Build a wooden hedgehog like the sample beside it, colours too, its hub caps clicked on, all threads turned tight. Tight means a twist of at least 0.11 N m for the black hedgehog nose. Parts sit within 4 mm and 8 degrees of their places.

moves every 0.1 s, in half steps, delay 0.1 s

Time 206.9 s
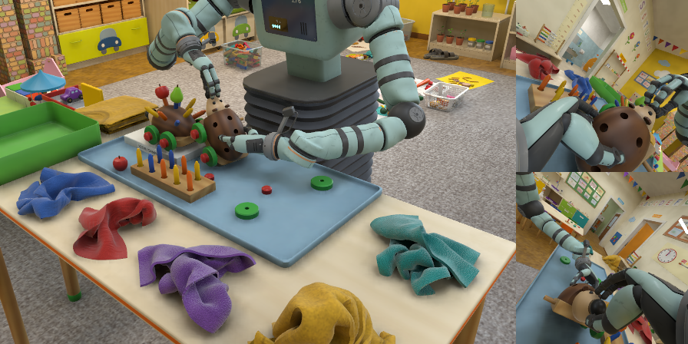C528 R472607555522596483535476409034t511516604i521561605m505564605e428607641 L485626536457511590590494544035t514496604i512434605m505462553e591620538

Rt501501500 L501480502
L501464502
L501448502
Rm500500501 L501438502
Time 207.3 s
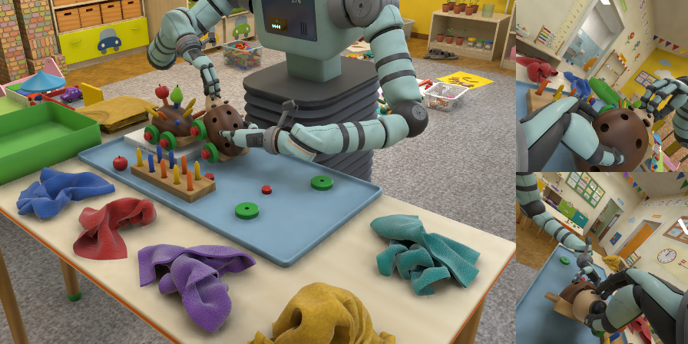C528 R472606555522596482535475410033t512515604i520562606m505560603e428607641 L485622536457511590590493544031t515492605i511435605m505462553e592619537

L499444504t500472491i506534488
Rm501512506 L498458509t499477491i507537486
R501504502m500505502 Lt499485494i503521490
Rm500501500 Lt499486494i503516492
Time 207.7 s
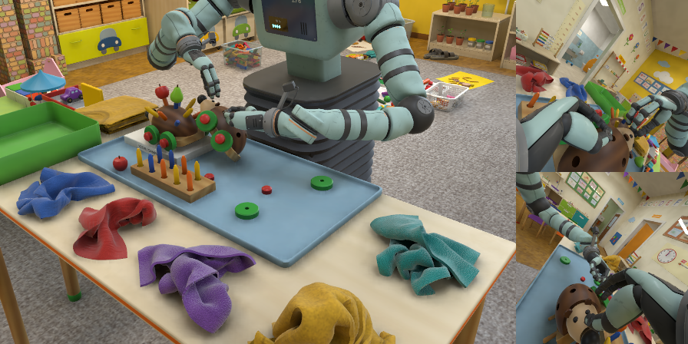C528 R472607555522596483535476409033t513516604i520562606m505563606e428607641 L485611537457511590590494544000t517463599i515457601m505462553e594614533

L500502500t496510505i498491505m500501510
Lt496507505i498494504
Lt497505504i499496503
Lt499504502i500497501m500500502
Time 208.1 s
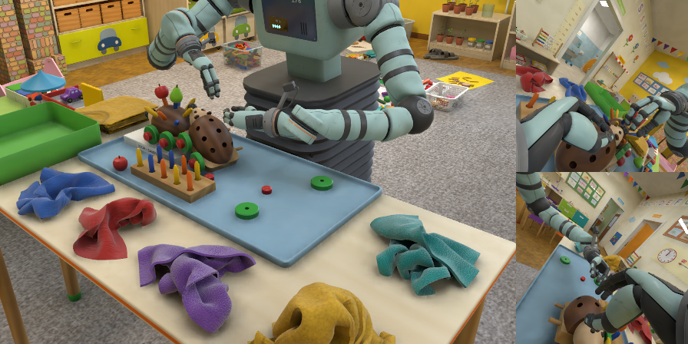C528 R472607555522596483535476409033t513517604i520562606m505563605e428607641 L485611536457510590590494544000t514469604i513451605m505464561e594614533

L501500502t499510500i499491500
L501498502t500512500i500489500
L501498502
Li500495500
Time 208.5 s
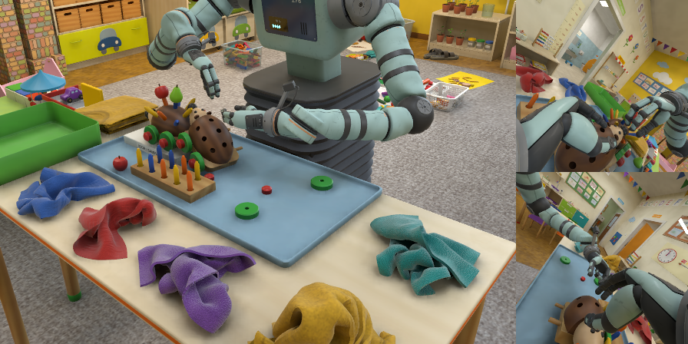C528 R472607555522596483535476409033t513517604i520562606m505563605e428607641 L485611536457510590590494544013t513479605i513442606m505464562e594614533

hold
hold
R498494507t500498500i500502500m500501500 L502494499
R493486512501498502500t500496500i500504500m500503500 L505488495t500505500i500495500
R481476523504490507500 L506484490496500499500t500511500i500489500
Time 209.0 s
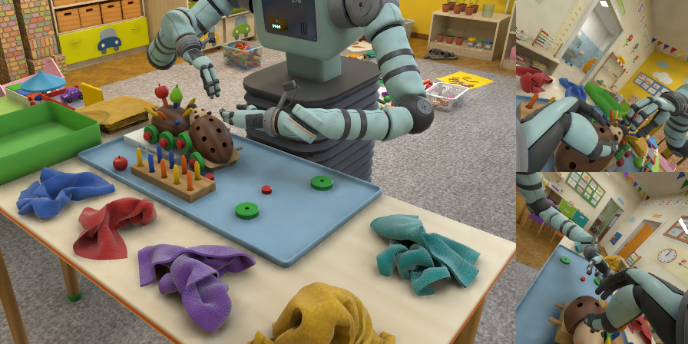C528 R472606555522596483535476409033t513516604i520562606m505563605e427607641 L485610536457510590590494544018t513482605i513439606m505464562e594614532

R472468534508482514500t500498500 L505482486491498496500t500516500i500485500
R463464541512474524500 L500486484480494489500t500518500i500483500
R460466544515468527500 L496492485469492483500t500518499i500485499
R466474536514472523500 L491504488455490477500i500489498
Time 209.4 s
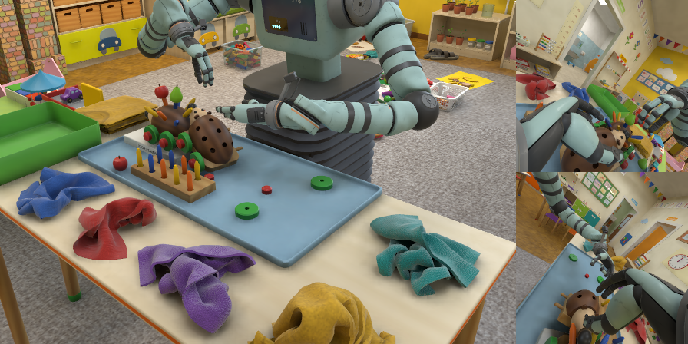C528 R466599562513599490548485414039t513513604i520566606m505565605e419596643 L486607533456519588589494546041t513497605i513424606m505464562e595609528

R476484525511478518500 L484516494445486473500
R486494516507488511500e492478494 L481524499448486474500e484444461
L480528503455488479500e473472476
L481532507467492484500i500499500
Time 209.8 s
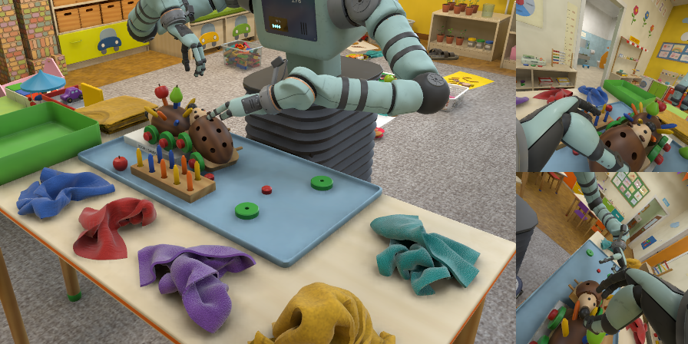C528 R459595568500600500563500422040t513513604i520566606m505566605e415586643 L483611530456556570583497555058t513509604i513413604m505464562e595595519

L484530510477494490500
L490526511488496495500
R502500501 L494518510
L498510507
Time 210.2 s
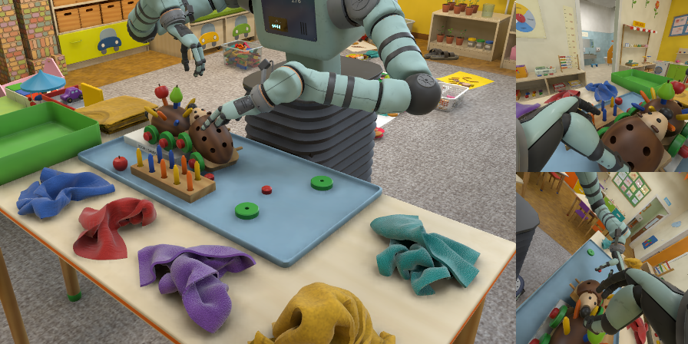C528 R459596568500600500563500422040t513513604i520566606m505566605e415586643 L479618531458571556580500560059t513509604i513412604m505464562e590597518

hold
L501502502
hold
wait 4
L500508506
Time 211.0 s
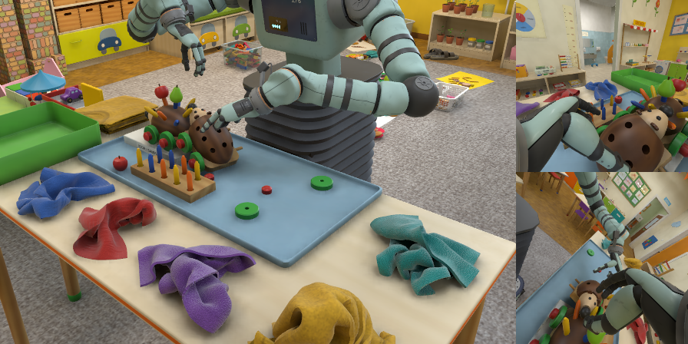C528 R459595568500600500563500422040t513513604i520566606m505566605e415586643 L479619532458571556580500560058t513509604i513412604m505464562e590598518

L497518511499500498500
L493526514
L491530515
L493526514
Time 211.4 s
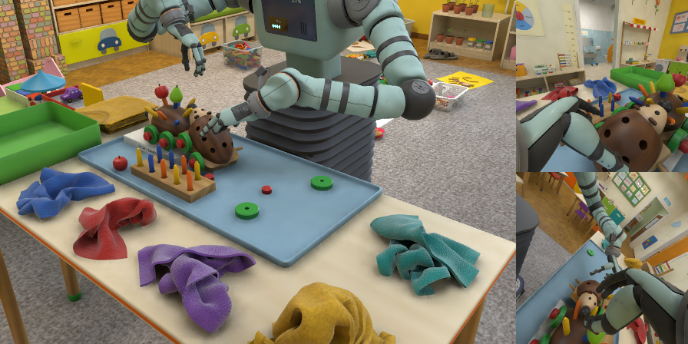C528 R459595568500600500563500422040t513513604i520566606m505566605e415586643 L477623534459572556580500560058t513509604i513412604m505464562e589600519

L496516509
L499508504
hold
hold
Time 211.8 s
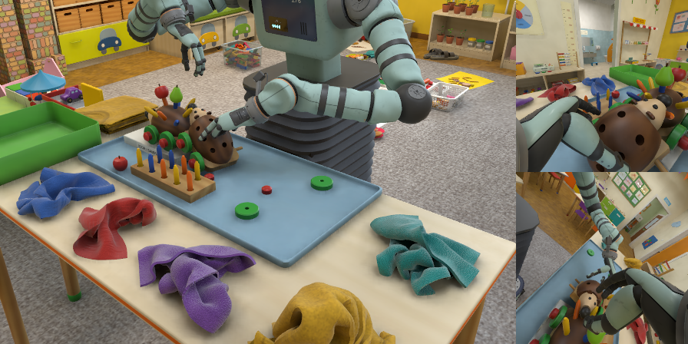C528 R459595568500600500563500422040t513513604i520566606m505566605e415586643 L477626535459572556580500560058t513509604i513412604m505464562e588603521

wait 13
Lt500493500i500508501
Li500509501
Lt500494501i500508501
Lt500494500i500506500
Lt500494500i500506500
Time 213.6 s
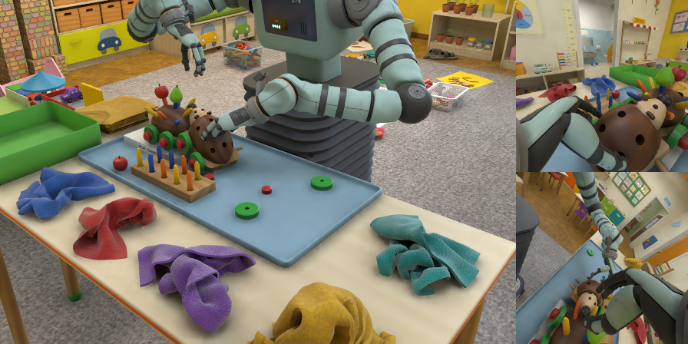C528 R459595568500600500563500422040t513513604i520566606m505566605e415586643 L477626535459572556580500560048t513502604i513421605m505464562e588603521

Lt500496500i500505500
Lt500496500i500499500
Lt500498500i500503500
Lt500487500i501515500m500500499
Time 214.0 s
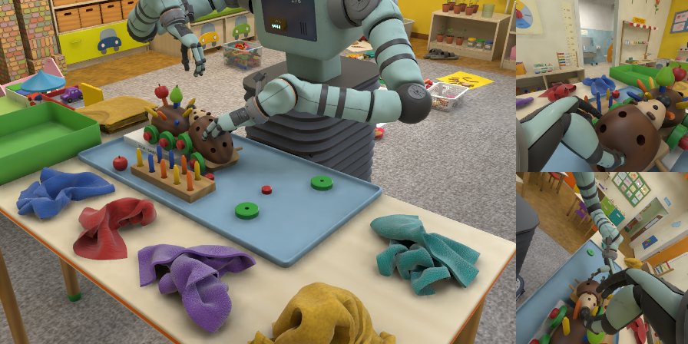C528 R459595568500600500563500422040t513513604i520566606m505566605e415586643 L476626535459572556580500560041t513497605i513424605m505464562e588603521

Lt501477498i502526498m500500497
L501502502500502500500t501472497i502530496
L501502502502502499500m500500497
L501502502503502497500t501472496m500500497
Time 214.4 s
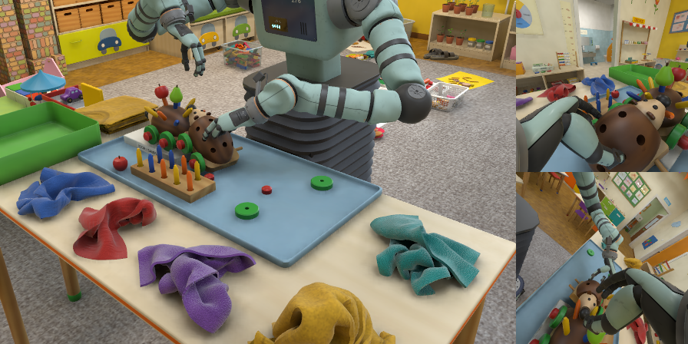C528 R459595568500600500563500422040t513513604i520566606m505566605e415586643 L476626535459572557581499559038t513495605i513427605m505464559e587603521

L501502504505504497500
L501504504505504497500m500500497
L501504502507504496500
L499504502507504494500
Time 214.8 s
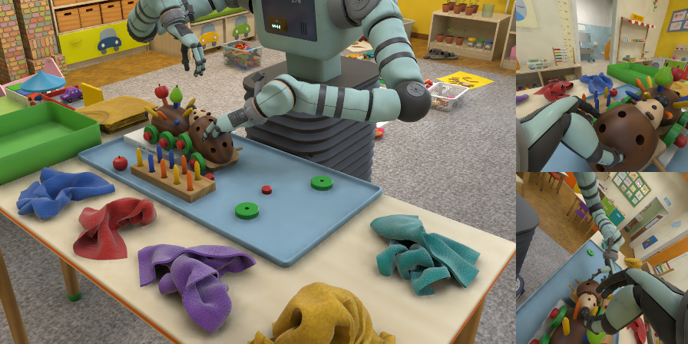C528 R459595568500600500563500422040t513513604i520566606m505566605e415586643 L476626536463570561582495557036t513494605i512427605m505463556e587601520

L499504504507506494500i503528496m500500498
L499506504507506496500
L499504502507504496500t502471495i502524496m500499498
L499504502505502497500
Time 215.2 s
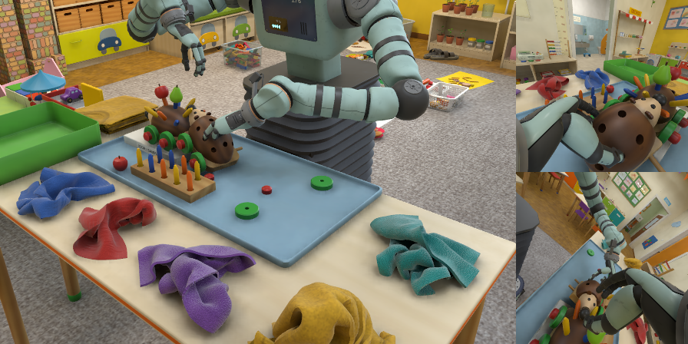C528 R459595568500600500563500422040t513513604i520566606m505566605e415586643 L476627536468568566584488553034t513494605i514431605m505463554e585599518

hold
Lt502473496i501522497
L501502504500500500500
Lt503472496
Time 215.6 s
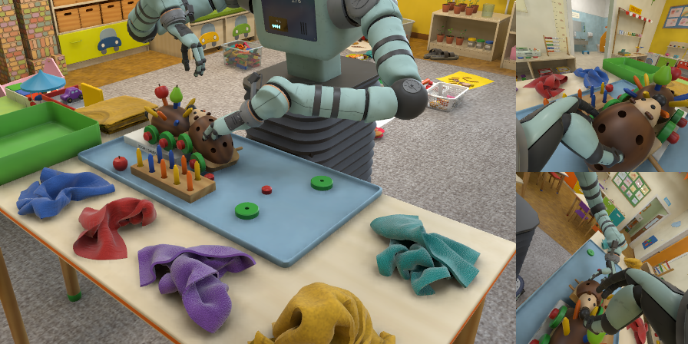C528 R459595568500600500563500422040t513513604i520566606m505566605e415586643 L476627536469567567584486552035t512494605i513431605m505462553e584599518

hold
L502504501t503469495i502524496
L504502501
L508500498
L513498493
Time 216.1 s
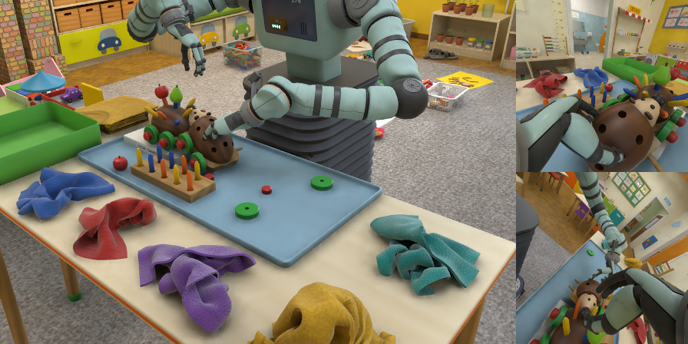C528 R459595568500600500563500422040t513513604i520566606m505566605e415586643 L477627536470567568585486552034t513494605i513432605m505462553e584599518

L517496487
L519494485
L521496484t500474494i502522495
L522494482t500469490i503531490
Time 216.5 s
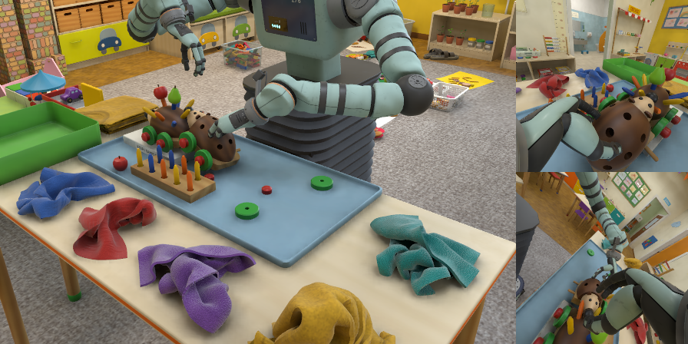C528 R459595568500600500562500422040t513513604i520566606m505566605e415586643 L479625535470567568585486551025t515486605i513435606m505462553e586597517

L522492482
L522490482
L522486480
L520478480
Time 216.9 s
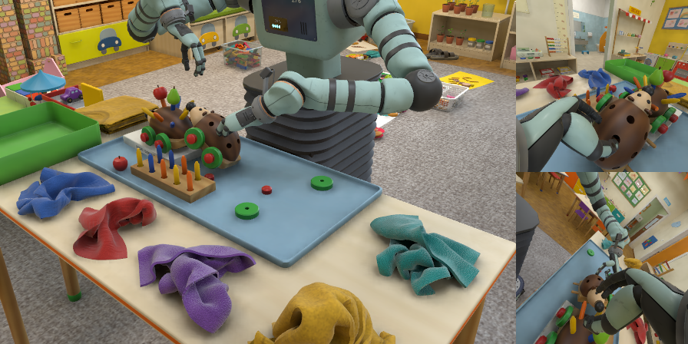C528 R459595568500600500563500422040t513513604i520566606m505566605e415586643 L484622531470567568585486551014t514479603i512443605m505462553e590594516

L516472483t501478493i504521492
L516466483t501488496i502512496
L515468486t501487495i502513494
L508478492t498509504i496491504m500501510
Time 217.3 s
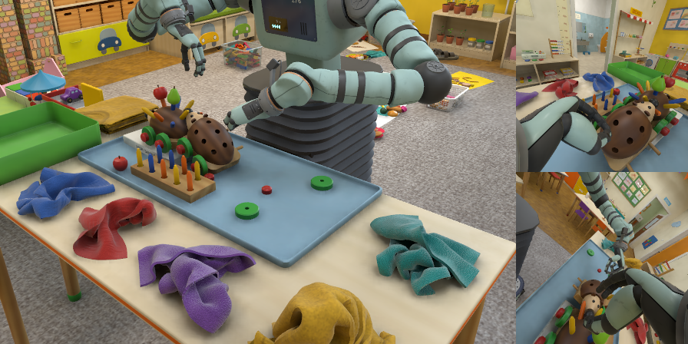C528 R459595568500600500563500422040t513513604i520566606m505566605e415586642 L487616526469567567584486552000t514464600i516457602m505463553e594589515

L503492497t499506504i497494504
Lt499503503
Lt500499502i500501501
Lt500497501i501505500
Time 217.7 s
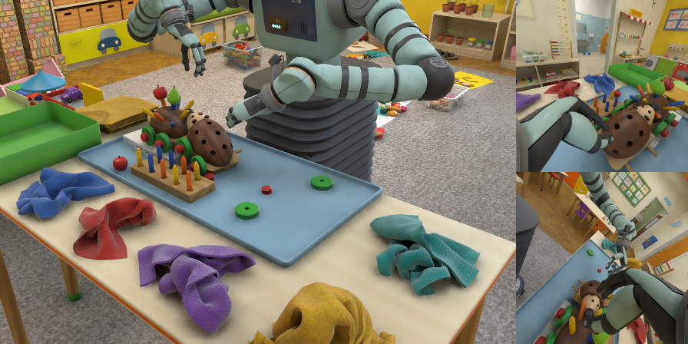C528 R459595568500600500563500422040t513513604i520566606m505566605e415586643 L488613525469567567584486552000t512469604i513451606m505464562e595586515

Lt500496501i501506500
Lt500495500i501505500
L497500503498498501500t500499500i500501500
L491498504492494502500t500516502i499484502
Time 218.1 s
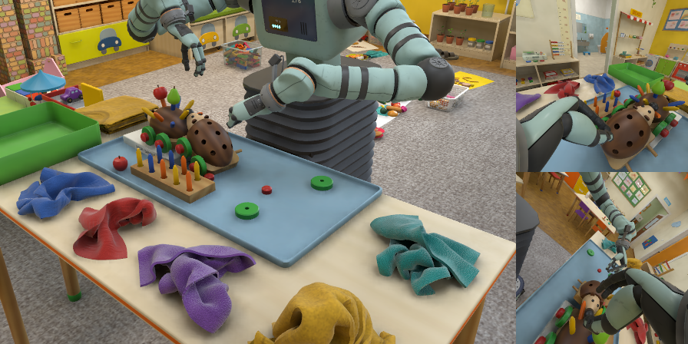C528 R460595568500600500563500422040t513513604i520566606m505566605e415586643 L488613526469567567584486552000t512466605i514455606m505464563e595587515

L484500508488492503500t500535501i498469502
L474506513485488504500t500540498i499462498
L471514514481486505500i500471496
L471520516483488505500
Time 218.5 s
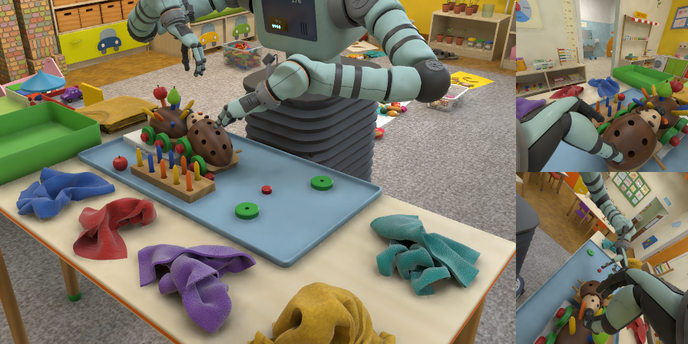C528 R459595568500600500563500422040t513513604i520566606m505566605e415586643 L483614527463572558580494559043t512500606i512424607m505464563e593588514

L475522517486490504500
L485520512
L494514508
L499508504t500501500
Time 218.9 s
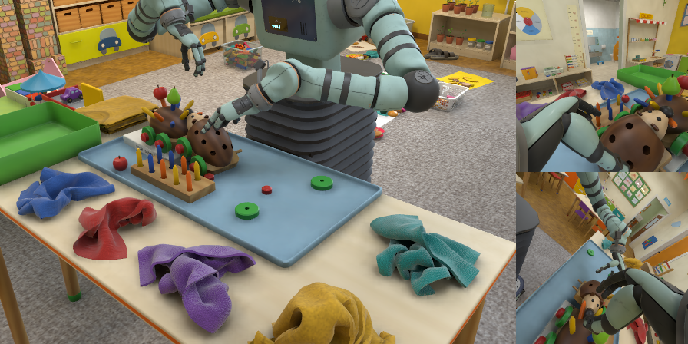C528 R459595568500600500563500422040t513513604i520566606m505566605e415586643 L478618529458576550577500564057t512508604i513414605m505464563e589594516

hold
L502502501
hold
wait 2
L499510504
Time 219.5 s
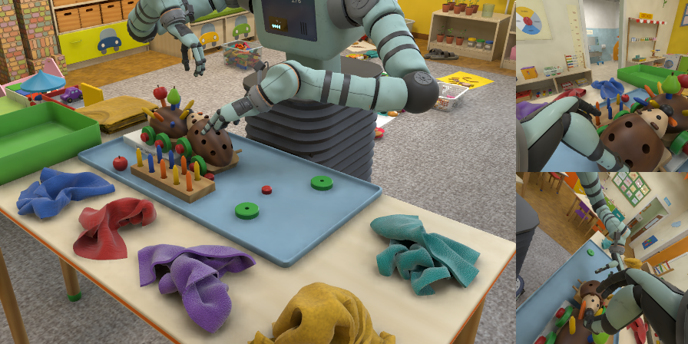C528 R459595568500600500563500422040t513513604i520566606m505566605e415586643 L478619529458576550577500564058t512509604i513414605m505464563e589595516

L496518509
L493526514
L491530515
L493526512
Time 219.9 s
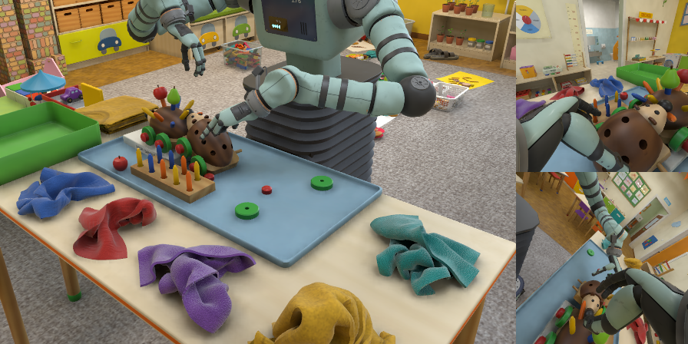C528 R459595568500600500563500422040t513513604i520566606m505566605e415586643 L477623531458576550577500564058t512509604i513414605m505464563e588597518

L496518509
hold
L501502502499500498500
hold
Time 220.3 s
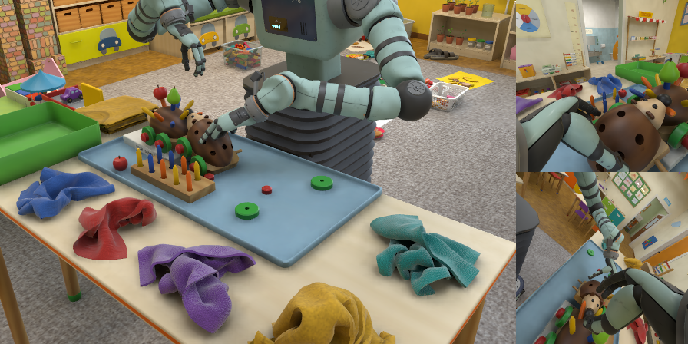C528 R459595568500600500563500422040t513513604i520566606m505566605e415586643 L476626532458576550577500564058t512509604i513414605m505464563e587600519

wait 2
Lt500496501i500505501
Li500505501
L501502502t500493501i500504500
Li500499499
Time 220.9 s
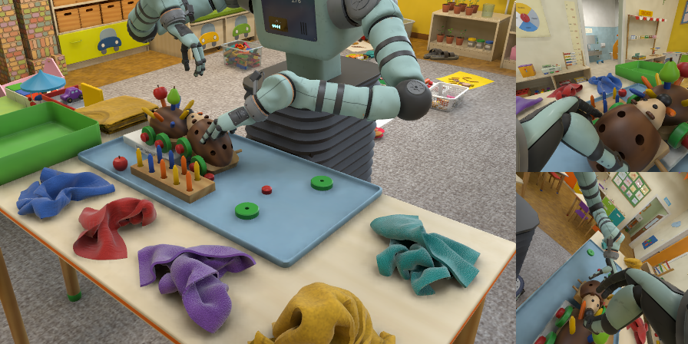C528 R459595568500600500563500422040t513513604i520566606m505566605e415586643 L476626532459576550577500564052t512506604i513420606m505464563e586600519

Lt500496500i500493498
Lt500497499
Lt500497499
Lt500496500
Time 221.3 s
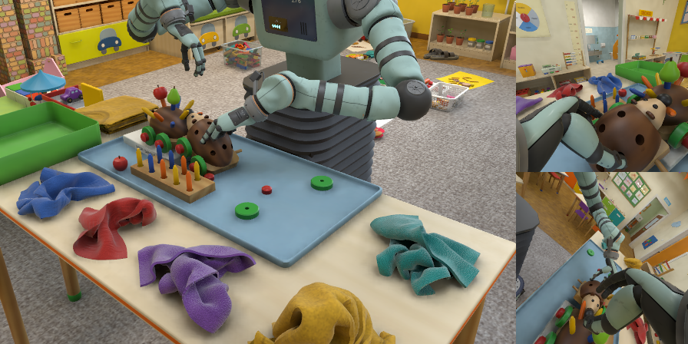C528 R459595568500600500563500422040t513513604i520566606m505566605e415586643 L476626532459576550577500564046t513500604i513419606m505464563e586600519

Lt500495500
Lt500494500
hold
Lt500498500i499500500
Lt501490500i500509502m500500498
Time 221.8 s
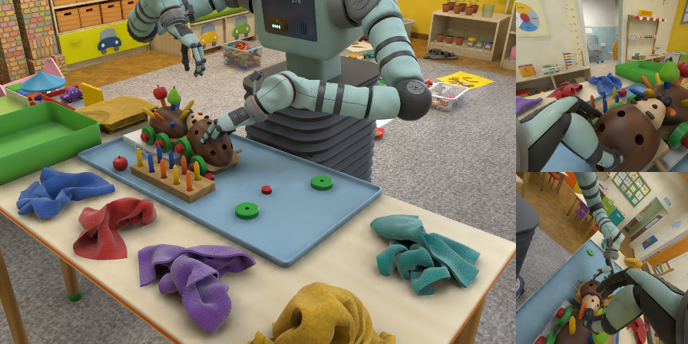C528 R459595568500600500563500422040t513513604i520566606m505566605e415586643 L476626532459576550577500564042t512495604i513418606m505464563e586600519

Lt501480499i500519502m500500497
Lt502473497i502526501
Lt502474496m500500497
Lt502474496i501524500m500500497
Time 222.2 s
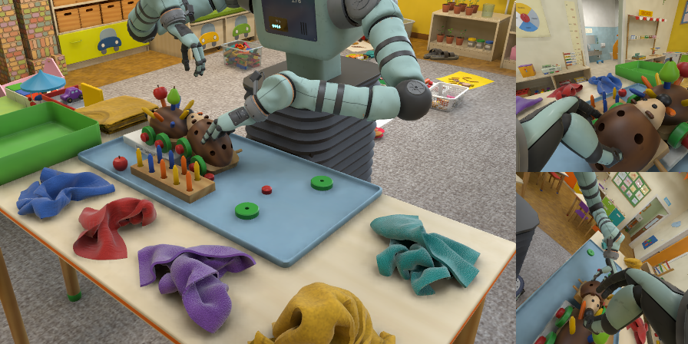C528 R459595568500600500563500422040t513513604i520566606m505566605e415586643 L476626532459576550577500564037t512492605i513423607m505463560e586600519

L501502502502500499500
L501504502505502497500m500500497
L499504502507504496500
L499504502507504496500
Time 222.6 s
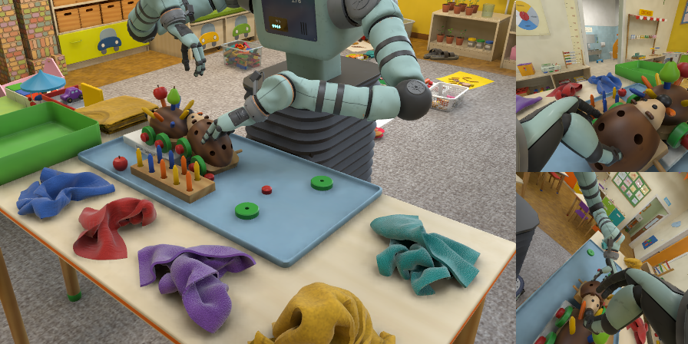C528 R460595568500600500563500422040t513513604i520566606m505566605e415586643 L476626532460576551577498564036t512492605i513422607m505463557e586599519

L499506502507504496500m500500498
L499508504509504494500
L497508505509506494500
L497510505511506493500t504475496i501526500m500499498
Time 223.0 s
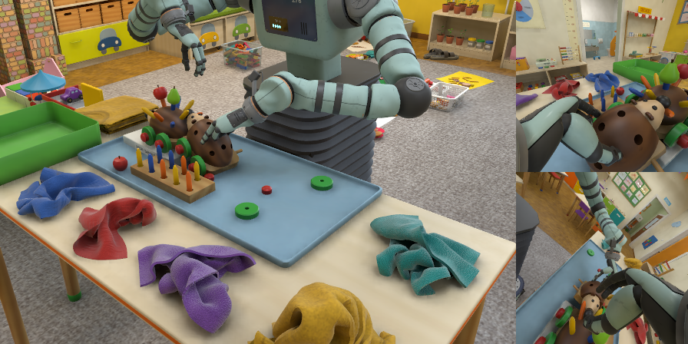C528 R460595568500600500563500422040t513513604i520566606m505566605e415586643 L476626532463574556579493561036t512491605i513421607m506463554e585598517

L498512507510506491500
hold
L498514509505504495500
hold
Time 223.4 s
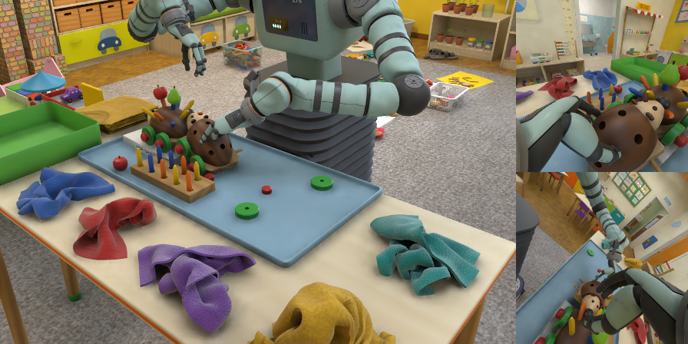C528 R460595568500600500563500422040t513513604i520566606m505566605e415586642 L476626532466572560580489559037t512491605i515420607m506462553e584596516

L498512509
hold
L500510508503502495500t502488499i499513501
L502506506498500499500t500499500i501500500
L503500503494498500500t500501500i500499500
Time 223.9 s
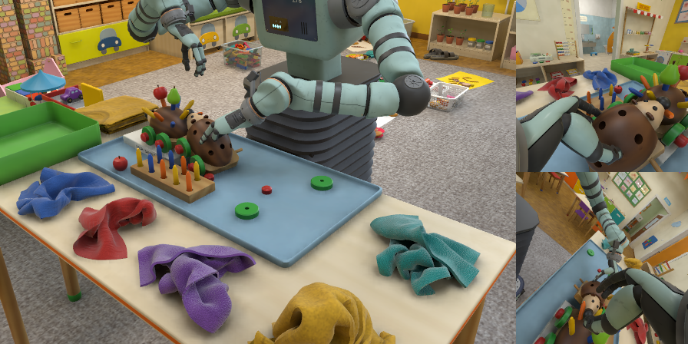C528 R460595568500600500563500422040t513513604i520566606m505566605e415586642 L476626532465572560580489559037t513491605i515420607m506462552e584596516

L504492501490496503500t500502500i500498500
L506488498489494505500t500502500i500498500
L508488498489494507500t501501500i500498499
L506492500491496504500t500512500i499496499m500501504
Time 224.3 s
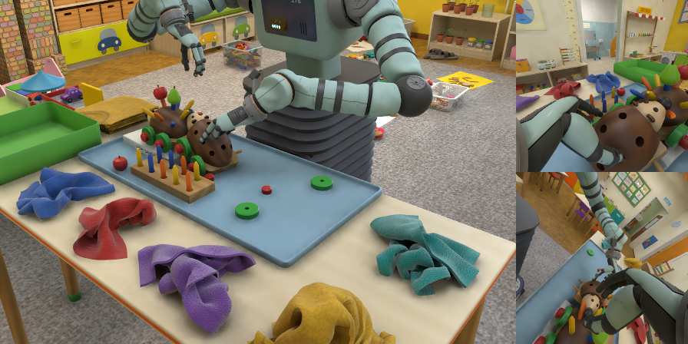C528 R459595568500600500563500422040t513513604i520566606m505566605e415586643 L477625532461575553578496563041t512494605i515418606m506462552e586597517

L502496501t500514499i498495498m500500505
Lt500512498i498495498m500500506
Li499497499m500500505
Lm500500504
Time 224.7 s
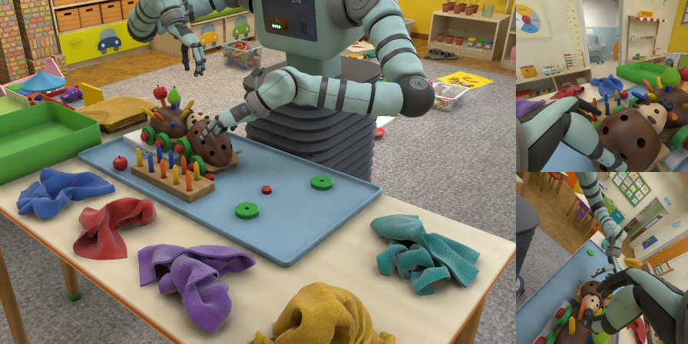C528 R459595568500600500563500422040t513513604i520566606m505566605e415586643 L477623531459576550577500564056t512506604i513413605m506463557e587598518

Lm500501503
Li500501500
L501492498
L502480493501502498500m500500501
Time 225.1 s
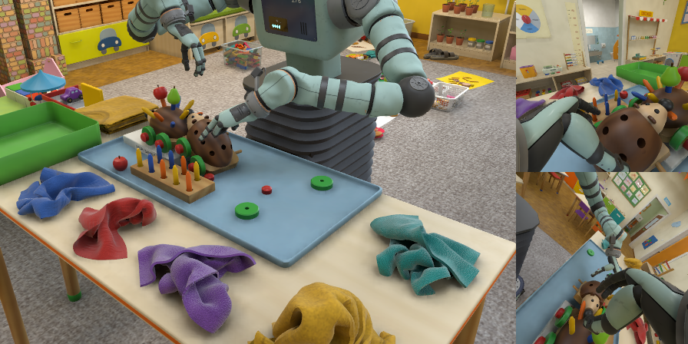C528 R459595568500600500563500422040t513513604i520566606m505566605e415586643 L477623531459576550577500564058t513509603i513412604m506464562e587597518

L503474489501506496500
L503472487501506496500
L499478490501506496500
L498490494501506496500
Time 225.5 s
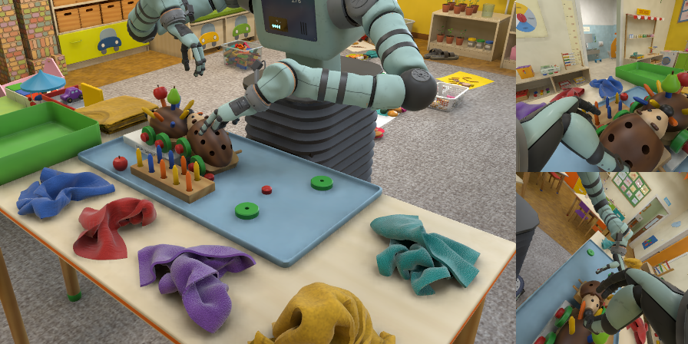C528 R459595568500600500563500422040t513513604i520566606m505566605e415586643 L478618529462577551579497562058t513509603i513412604m505464562e587592515

L498504501
L497512505
L498512507
hold
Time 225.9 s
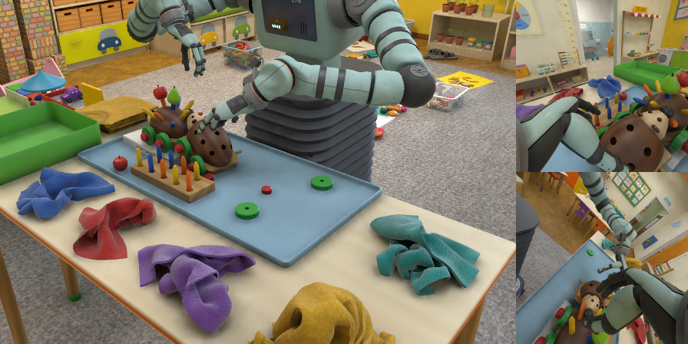C528 R459595568500600500563500422040t513513604i520566606m505566605e415586643 L477618528465577553580495560058t512509603i513412604m505464562e585590514

hold
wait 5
L501502502
L502508506499500502500
L501516510497498505500
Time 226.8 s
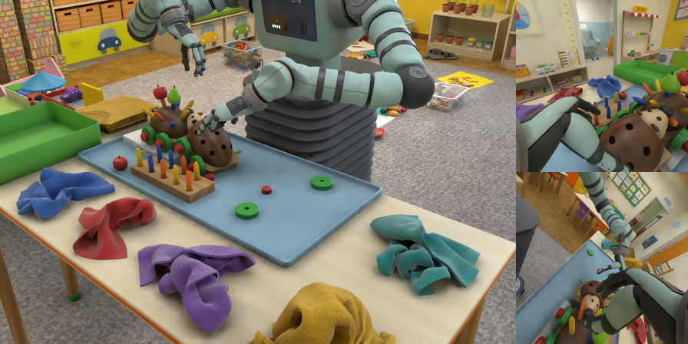C528 R459595568500600500563500422040t513513604i520566606m505566605e415586643 L477619529465577553580496560058t513509603i513412604m505464562e585591514

L499526513497496505500
L498534515499496504500
L498528515499498504500
L497518511
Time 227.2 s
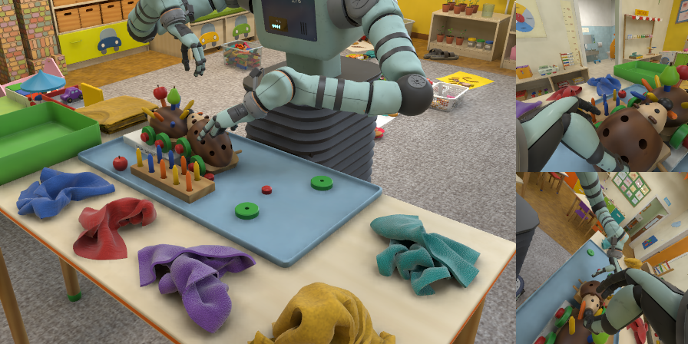C528 R459595568500600500563500422040t513513604i520566606m505566605e415586643 L476624531461577551579499561058t512509603i513412604m505464562e586596517

hold
L501504502
hold
L501502502
hold
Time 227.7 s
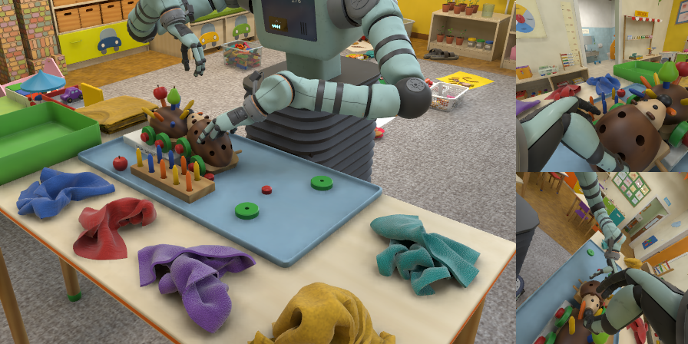C528 R459595568500600500563500422040t513513604i520566606m505566605e415586643 L476626532460577551579500561058t512509603i513412604m505464562e586598518

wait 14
Lt500497501i499503501
Lt500491501i499510501
Li500509501
Li500507500
Lt500495500i500505500
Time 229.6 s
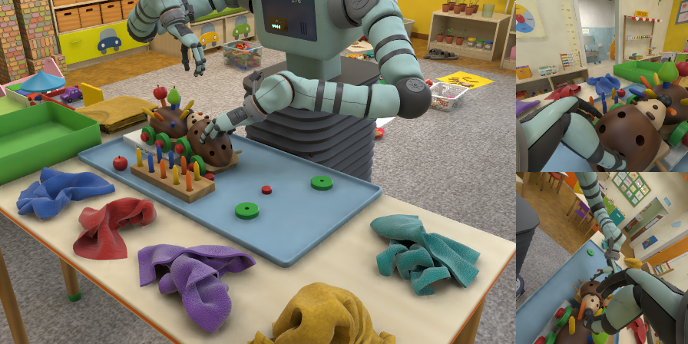C528 R459595568500600500563500422040t513513604i520566606m505566605e415586643 L476626532461577551579500561046t513501605i513421605m505464562e586598518

Lt500495500i500506500
Lt500495500i500502500
Lt500499500i500502500
Lt501489500i501513500m500500499
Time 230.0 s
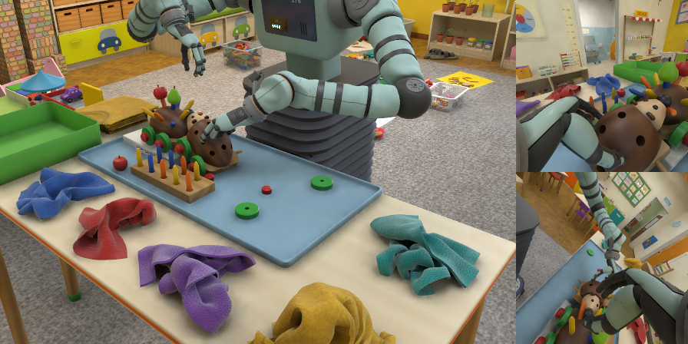C528 R459595568500600500563500422040t513513604i520566606m505566605e415586643 L476626532461577551579500561041t513497604i512424605m505464562e586598518

Lt501478499i502524499m500500497
Lt502471497i503530496
L501500502502500499500m500500497
L501500502504502499500t502471496m500500497
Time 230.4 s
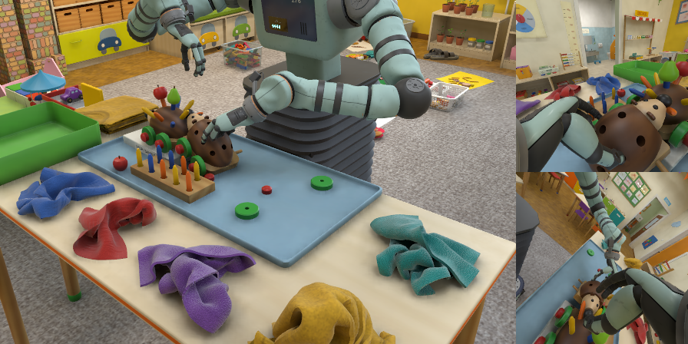C528 R459595568500600500563500422040t513513604i520566606m505566605e415586643 L476626532461577551579500562038t513496605i513427605m506464560e586598518

L501502502503502497500
L501502502505502497500m500500497
L499504504507504496500
L499504504507506496500
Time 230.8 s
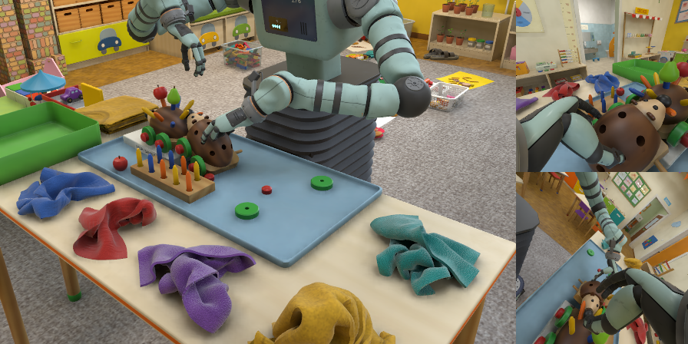C528 R459595568500600500563500422040t513513604i520566606m505566605e415586643 L476626532463575554580496560037t513495605i513427605m506464556e585597517

L499504502507506494500m500500498
L499504502509504494500
L499504504509504496500
L499504502507504496500m500499498
